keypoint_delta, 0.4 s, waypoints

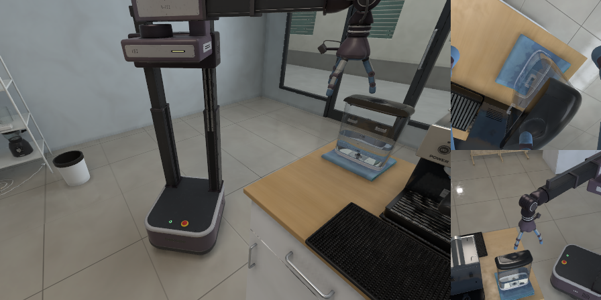R 391 203 719, 1 100 1, 81 -1 59, 142, tips 0 -82 147, 71 41 147, -72 41 147. Camera 482, -1 52 85, 100 2 0

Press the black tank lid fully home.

R416500547498498498498502498t500500500i499499500m501499500
